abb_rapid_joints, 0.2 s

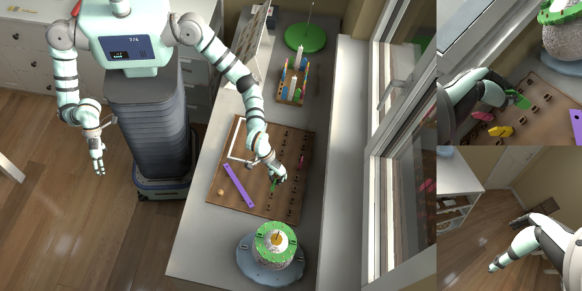R joints 33 12 -23 119 58 -139 89, 456 -100 238, 0 0 -100, 100 0 0, 81, tips 13 -10 103, 18 89 104, 3 90 105. L joints 25 48 -5 78 44 -93 99, 526 535 147, 13 -5 -99, -43 -90 -1, 2, tips 13 -32 104, 18 -47 105, 3 -46 105. Torso joints 312. Base. Camera 1124 333 1405, -52 -1 -85, 4 100 -3
T_ROB_R: MoveAbsJ [33.4,12.4,-23.5,119.2,57.8,-139.0,88.6], vmax, fine, tool0;
T_ROB_R: g_MoveTo 80.6;
T_ROB_R: Set_thumb [12.7,-10.4,103.3];
T_ROB_R: Set_index [17.8,89.0,104.3];
T_ROB_R: Set_middle [3.4,89.6,105.3];
T_ROB_L: MoveAbsJ [25.2,48.1,-5.5,78.3,44.3,-92.9,98.5], vmax, fine, tool0;
T_ROB_L: g_MoveTo 2.4;
T_ROB_L: Set_thumb [13.1,-31.8,104.1];
T_ROB_L: Set_index [18.1,-47.1,105.0];
T_ROB_L: Set_middle [3.0,-46.3,105.4];
Set_torso [312.4];
Set_base [0.0,0.0,0.0];

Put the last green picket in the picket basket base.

T_ROB_R: MoveAbsJ [33.3,12.4,-23.5,119.4,57.9,-139.2,88.7], vmax, fine, tool0;
T_ROB_R: Set_thumb [12.6,-10.3,103.3];
T_ROB_L: MoveAbsJ [19.2,53.1,-1.5,88.5,52.3,-94.0,92.2], vmax, fine, tool0;
T_ROB_L: g_MoveTo 0.0;
T_ROB_L: Set_thumb [14.2,-43.0,100.2];
T_ROB_L: Set_index [17.6,-41.3,102.8];
T_ROB_L: Set_middle [3.3,-41.9,103.5];
Set_base [0.1,0.0,0.0];
